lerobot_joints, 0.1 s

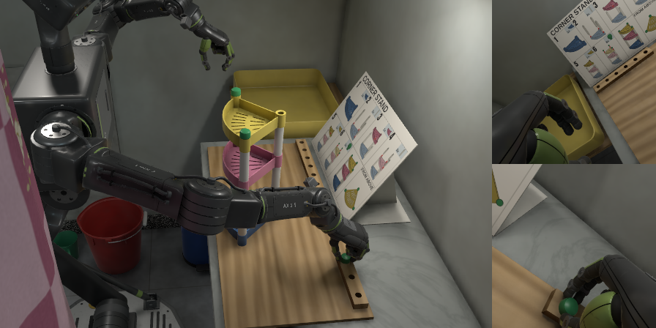R joints 85 31 -111 63 67 -38 50, 670 -231 45, 1 0 -100, 100 0 1, 17, tips 15 30 124, 24 62 126, 6 63 125, -10 40 61, -21 39 55. L joints 93 88 -69 129 -99 80 -139, 391 348 293, 0 0 -100, -100 0 0, 35, tips 15 -22 124, 23 -71 125, 7 -71 125, -10 -40 66, -21 -39 60. Torso joints 444. Base. Camera 300 -1072 957, 11 80 -59, 99 -12 2
{"right_j1.pos": 84.9, "right_j2.pos": 31.4, "right_j3.pos": -110.6, "right_j4.pos": 62.7, "right_j5.pos": 66.8, "right_j6.pos": -37.9, "right_j7.pos": 49.7, "right_grip.pos": 18, "right_thumb_x.pos": 14.9, "right_thumb_y.pos": 30.5, "right_thumb_z.pos": 124.1, "right_index_x.pos": 23.9, "right_index_y.pos": 62.4, "right_index_z.pos": 125.6, "right_middle_x.pos": 6.4, "right_middle_y.pos": 63.4, "right_middle_z.pos": 124.9, "right_ring_x.pos": -9.7, "right_ring_y.pos": 40.2, "right_ring_z.pos": 61.5, "right_little_x.pos": -20.7, "right_little_y.pos": 39.4, "right_little_z.pos": 55.3, "left_j1.pos": 92.9, "left_j2.pos": 88.4, "left_j3.pos": -69.0, "left_j4.pos": 128.5, "left_j5.pos": -99.1, "left_j6.pos": 80.0, "left_j7.pos": -139.4, "left_grip.pos": 36, "left_thumb_x.pos": 15.1, "left_thumb_y.pos": -21.6, "left_thumb_z.pos": 124.0, "left_index_x.pos": 23.5, "left_index_y.pos": -71.3, "left_index_z.pos": 125.0, "left_middle_x.pos": 6.7, "left_middle_y.pos": -71.4, "left_middle_z.pos": 125.0, "left_ring_x.pos": -9.8, "left_ring_y.pos": -39.8, "left_ring_z.pos": 66.0, "left_little_x.pos": -21.1, "left_little_y.pos": -38.9, "left_little_z.pos": 59.7, "t1.pos": 444.0, "forward.pos": 0.0, "left.pos": 0.0, "turn_left.pos": 0.0}

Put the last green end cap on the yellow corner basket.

{"right_j1.pos": 85.1, "right_j2.pos": 31.4, "right_j3.pos": -110.6, "right_j4.pos": 62.8, "right_j5.pos": 66.9, "right_j6.pos": -38.0, "right_j7.pos": 49.6, "right_grip.pos": 3, "right_thumb_x.pos": 16.0, "right_thumb_y.pos": 44.2, "right_thumb_z.pos": 120.2, "right_index_x.pos": 22.1, "right_index_y.pos": 53.6, "right_index_z.pos": 122.7, "right_middle_x.pos": 6.2, "right_middle_y.pos": 56.6, "right_middle_z.pos": 122.1, "right_ring_x.pos": -9.7, "right_ring_y.pos": 40.2, "right_ring_z.pos": 58.5, "right_little_x.pos": -20.8, "right_little_y.pos": 39.4, "right_little_z.pos": 53.4, "left_j1.pos": 92.9, "left_j2.pos": 88.5, "left_j3.pos": -69.0, "left_j4.pos": 128.5, "left_j5.pos": -99.1, "left_j6.pos": 80.0, "left_j7.pos": -139.4, "left_grip.pos": 36, "left_thumb_x.pos": 15.3, "left_thumb_y.pos": -21.5, "left_thumb_z.pos": 124.0, "left_index_x.pos": 23.5, "left_index_y.pos": -71.4, "left_index_z.pos": 125.0, "left_middle_x.pos": 6.6, "left_middle_y.pos": -71.5, "left_middle_z.pos": 125.0, "left_ring_x.pos": -9.8, "left_ring_y.pos": -39.8, "left_ring_z.pos": 65.8, "left_little_x.pos": -20.9, "left_little_y.pos": -38.8, "left_little_z.pos": 59.7, "t1.pos": 444.0, "forward.pos": 0.1, "left.pos": 0.2, "turn_left.pos": 0.0}
